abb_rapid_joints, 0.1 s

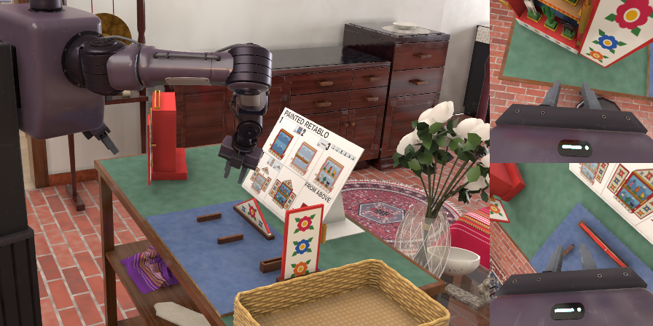R joints 97 52 -124 101 -37 9 -72, 502 -167 149, 14 41 -90, 55 -79 -27, 32. L joints 61 91 -107 136 -16 -38 -88, 365 268 134, 52 -10 -85, -20 -98 0, 41. Torso joints 828. Base. Camera -577 -1342 825, 64 67 -37, 74 -68 4
T_ROB_R: MoveAbsJ [97.3,51.8,-124.0,101.4,-37.4,8.6,-72.1], vmax, fine, tool0;
T_ROB_R: g_MoveTo 31.5;
T_ROB_L: MoveAbsJ [61.4,90.9,-106.9,135.6,-16.4,-37.7,-88.5], vmax, fine, tool0;
T_ROB_L: g_MoveTo 40.9;
Set_torso [828.4];
Set_base [0.0,0.0,0.0];

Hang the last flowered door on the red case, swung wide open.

T_ROB_R: MoveAbsJ [96.0,53.7,-124.2,97.6,-37.6,11.8,-92.0], vmax, fine, tool0;
T_ROB_L: MoveAbsJ [61.5,91.0,-106.8,135.7,-16.6,-37.7,-88.3], vmax, fine, tool0;
